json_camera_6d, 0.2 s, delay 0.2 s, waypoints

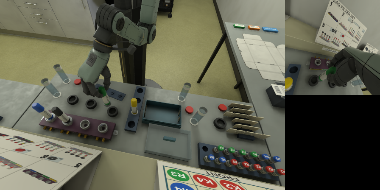R -167 -19 537, -1 57 82, -65 62 -44, 19, tips 19 36 148, 32 73 150, 8 74 149, -13 51 68. Base. Camera 622, 2 -57 -82
{"arm": {"position": [-0.167, -0.019, 0.537], "rotation": [0.758, 0.541, -0.364, -0.652, 0.621, -0.436], "gripper": 0.019, "thumb": [0.019, 0.036, 0.148], "index": [0.032, 0.073, 0.150], "middle": [0.008, 0.074, 0.149], "ring": [-0.013, 0.051, 0.068]}, "base": [0.000, 0.000, 0.000]}

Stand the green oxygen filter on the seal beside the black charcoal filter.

{"arm": {"position": [-0.244, 0.037, 0.505], "rotation": [0.836, 0.457, -0.304, -0.549, 0.681, -0.485], "gripper": 0.004, "thumb": [0.021, 0.055, 0.142], "index": [0.029, 0.063, 0.147], "middle": [0.008, 0.067, 0.146], "ring": [-0.013, 0.051, 0.067]}, "base": [0.000, 0.000, 0.000]}
